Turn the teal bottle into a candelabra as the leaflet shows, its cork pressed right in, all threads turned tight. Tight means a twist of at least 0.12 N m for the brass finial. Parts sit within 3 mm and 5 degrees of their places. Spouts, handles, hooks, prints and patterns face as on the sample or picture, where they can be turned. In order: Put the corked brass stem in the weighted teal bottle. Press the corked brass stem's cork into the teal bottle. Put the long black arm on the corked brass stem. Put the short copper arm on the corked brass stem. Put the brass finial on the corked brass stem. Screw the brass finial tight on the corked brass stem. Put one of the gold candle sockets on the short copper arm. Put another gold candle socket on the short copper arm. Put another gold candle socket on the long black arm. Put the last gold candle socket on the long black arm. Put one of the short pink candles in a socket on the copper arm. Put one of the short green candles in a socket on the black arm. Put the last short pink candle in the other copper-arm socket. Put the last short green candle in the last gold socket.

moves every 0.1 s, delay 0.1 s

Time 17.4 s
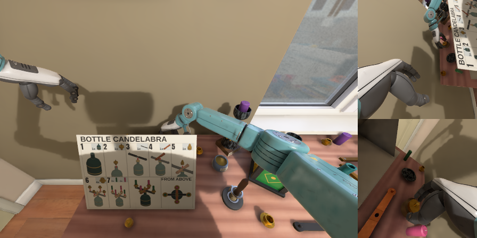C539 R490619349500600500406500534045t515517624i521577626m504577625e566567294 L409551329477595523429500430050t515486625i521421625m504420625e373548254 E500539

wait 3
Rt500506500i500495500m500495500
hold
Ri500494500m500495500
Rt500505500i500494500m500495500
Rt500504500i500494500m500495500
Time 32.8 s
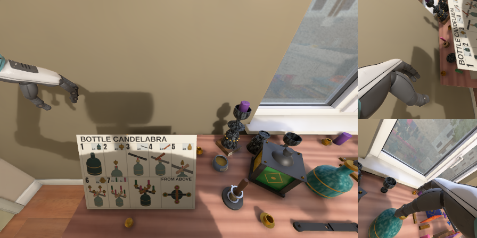C539 R642577297511598516556480581092t533501626i521606624m504611624e633532197 L409551329477595523429500430050t515486625i521421625m504420625e373548254 E500539

Rt492491498
Rt493497499i500503499 B500499496
B500499483
Rt496500500 B499499465
B499498449
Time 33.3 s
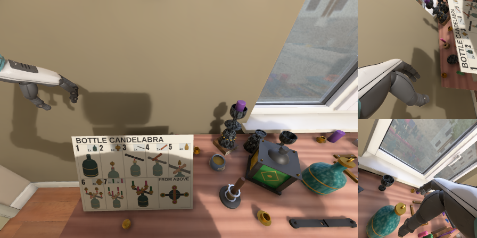C539 R642577297511598516556480580096t516488623i521604625m504607625e633532199 L409551329477595523429500430050t515486625i521421625m504420625e373548252 E500539

B499498440
B500498437
B500498442
B499498452
B499498467
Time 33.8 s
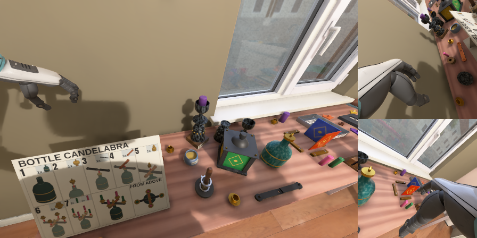C539 R642577297511598516556480581096t516488623i521605625m504607625e633532199 L409551329477595523429500430050t515486625i521421625m504420625e372548251 E500539

B500499485
hold
hold
hold
hold
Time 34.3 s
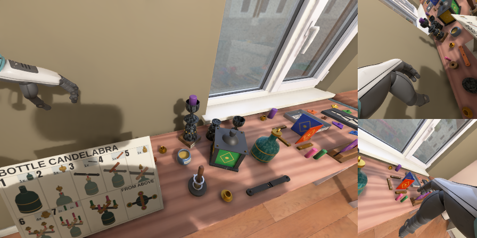C539 R642577297511598516556480580096t516488623i521605625m504607625e633532197 L409551329477595523429500430050t515486625i521421625m504420625e374548254 E500539

hold
hold
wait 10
R492505500499496500500t500505501i500495501m500495500
R483511501498491500500t500510501i500489501m500489500
R474517501497487500500t500512501i500489500m500488500
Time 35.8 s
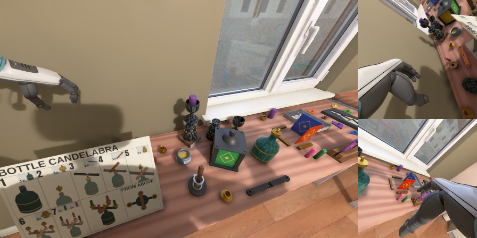C539 R639578298510598516553481583096t516490624i521601626m504604625e633532197 L409551329477595523429500430050t515486625i521421625m504420625e373548254 E500539

R469521502496484501500t499513500i500493499m500488500
R465524502496482501500t499512500i500493499m500488500
R464525502496481501500t499513500i500489500m500488500
R463525502496480501500t500514500i500488500m500488500
R463524503496481501500t500512500i500488500m500488500
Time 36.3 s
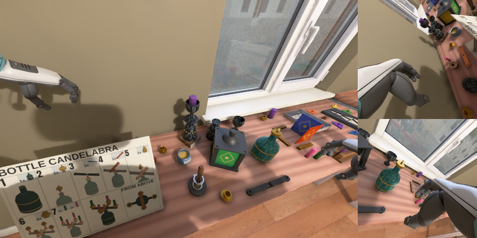C539 R622590298506599511525488596060t515509624i521585626m504585625e634532200 L409551329477595523429500430050t515486625i521421625m504420625e373548254 E500539

R463524503495481501500t500510500i500488500m500488500
R464525502495481501500t500505500i500493500m500493500
R466526502496481501500t501505499i500496499m500498499
R469527502496481501500t500499500i500498500m500498500
R477530501496482501500t500503500i500497500m500497500
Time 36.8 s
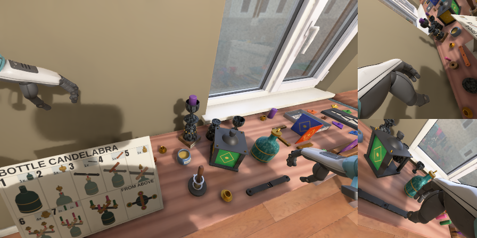C539 R604603299502600505491496600036t515522624i521572625m504573625e637535209 L409551329477595523429500430050t515486625i521421625m504420625e373548254 E500539

R486531501496484501500t500503500i500498500m500499500
R494527501498489501500t501516497i500491498m500496499
R498521500499495500500t501500500i500499500m500500501
R500511500t501508498i500494499m500496499
Rt499494501i500504501m500500501
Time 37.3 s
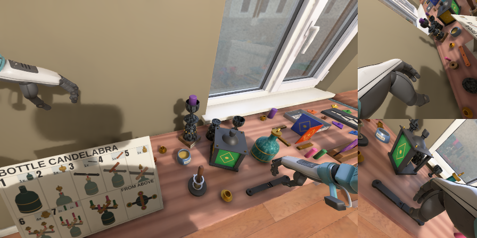C539 R598616299500600500471500596024t516529623i521566625m504570625e638539218 L409551329477595523429500430050t515486625i521421625m504420625e373548254 E500539

Rt499496501
Ri500504501
R500500500
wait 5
R499500500
hold
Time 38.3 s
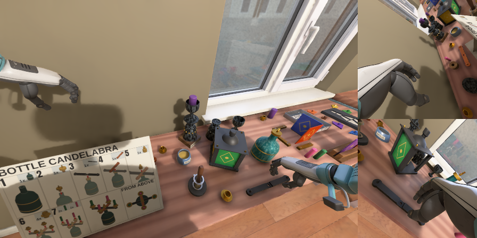C539 R598617299501600500472500596030t515524624i521569625m504569626e638539219 L409551329477595523429500430050t515486625i521421625m504420625e373548254 E500539

hold
hold
R499509500500500501500
R499519500
R500522500
R500519500
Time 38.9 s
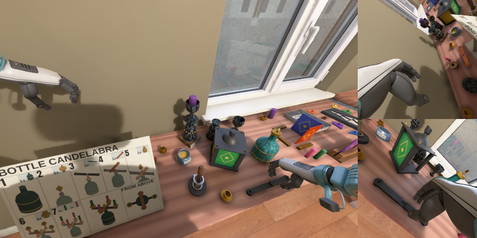C539 R598620299500600500472500596030t515524624i521569625m504569626e638541220 L409551329477595523429500430050t515486625i521421625m504420625e373548254 E500539

R500511500
hold
R500500500
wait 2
Rt500505500i500495500m500494500
hold
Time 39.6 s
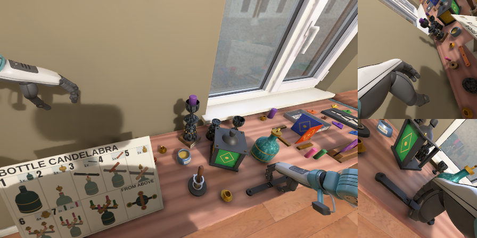C539 R598626299500600500472500596030t515524624i521569625m504569626e638542222 L409551329477595523429500430050t515486625i521421625m504420625e373548254 E500539

R500500500t500505500i500495500m500494500
Rt500504500i500494500m500494500
Rt500504500i500495500m500494500
Rt500504500i500494500m500494500
Rt500499500i500494500m500500499
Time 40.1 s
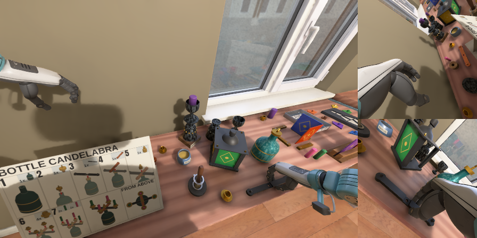C539 R598625299500600500472500596016t515530625i521561626m504561626e638542222 L409551329477595523429500430050t515486625i521421625m504420625e373548254 E500539

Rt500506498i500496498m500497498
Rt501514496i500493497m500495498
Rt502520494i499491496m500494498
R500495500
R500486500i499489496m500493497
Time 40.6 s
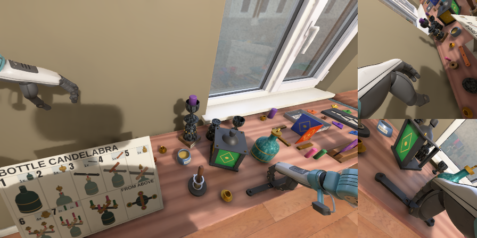C539 R598625299500600500472500596013t515531624i521559625m504559626e638542222 L409551329477595523429500430050t515486625i521421625m504420625e373548254 E500539

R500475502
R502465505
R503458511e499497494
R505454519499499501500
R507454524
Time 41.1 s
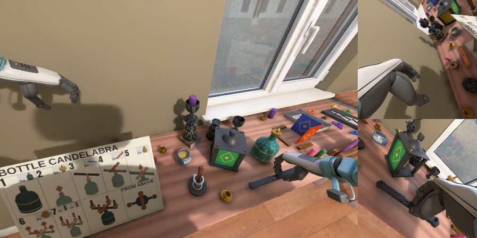C539 R599609303500600500472500596009t517533624i520556624m503560626e638539218 L409551329477595523429500430050t515486625i521421625m504420625e373548254 E500539

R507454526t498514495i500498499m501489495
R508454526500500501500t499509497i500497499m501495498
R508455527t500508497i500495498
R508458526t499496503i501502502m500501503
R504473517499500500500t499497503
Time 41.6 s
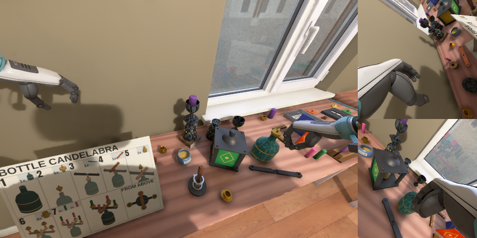C539 R603585316498600499471500596000t516543622i520553623m504551622e638541225 L409551329477595523429500430050t515486625i521421625m504420625e373548254 E500539

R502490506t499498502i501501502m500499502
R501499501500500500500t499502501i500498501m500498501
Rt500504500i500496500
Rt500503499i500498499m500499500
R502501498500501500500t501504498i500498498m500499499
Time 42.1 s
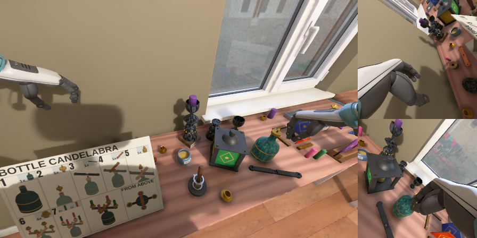C539 R604581319498600499471501596000t515541625i521553626m504551626e638542230 L409551329477595523429500430050t515486625i521421625m504420625e373548254 E500539

R508503492500505500500t500497500i500504500m500505500
R513511487501509500500t500488501i500512501m500511501
R514526487502514499500t500483501i500515501m500514500
R512541488502517499500m500515500
R510550490502518499500i500507500
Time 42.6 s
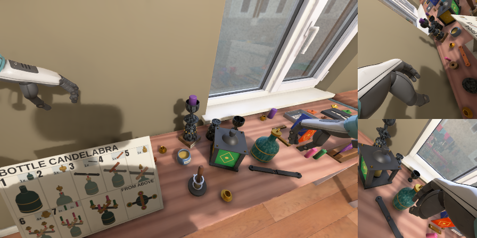C539 R609588315499600501486499599018t515530625i521565626m504562625e638540224 L409551329477595523429500430050t515486625i521421625m504420625e373548254 E500539

R508552491502518499500
R506550492502518499500
R505544494502516500500t500499500
R503534497501510500500
R502522500
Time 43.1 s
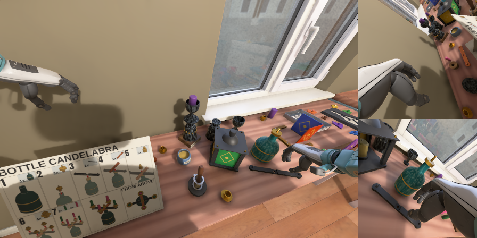C539 R612613311500600504516496599029t515525625i521569626m504570625e638541222 L409551329477595523429500430050t515486625i521421625m504420625e373548254 E500539

R500510501
hold
hold
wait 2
R500510499501501499500
R500519499
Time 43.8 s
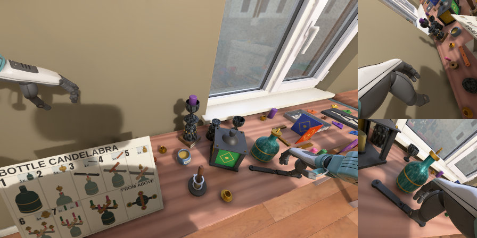C539 R612617311500600504517496598030t515525625i521569626m504570625e638543224 L409551329477595523429500430050t515486625i521421625m504420625e373548254 E500539

R500523500
R500519500
R500511500
hold
R500503500
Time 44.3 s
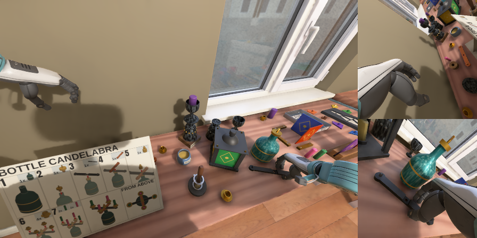C539 R612625311501600505518495598030t515524625i521569626m504570625e638545227 L409551329477595523429500430050t515486625i521421625m504420625e374548254 E500539

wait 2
R500504500
R500505500499500501500
Rt501500500
R500505500500500500500
hold
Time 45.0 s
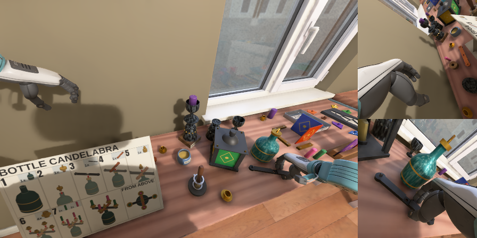C539 R612626311500600503518497598030t514525624i521569626m504570625e638545227 L409551329477595523429500430050t515486625i521421625m504420625e374548254 E500539

hold
R500504500499500500500t501502500i500496500m500497500
R500503500498500500500t501505500i500494500m500495500
R500502500i500494500m500495500
Ri500494500m500495500
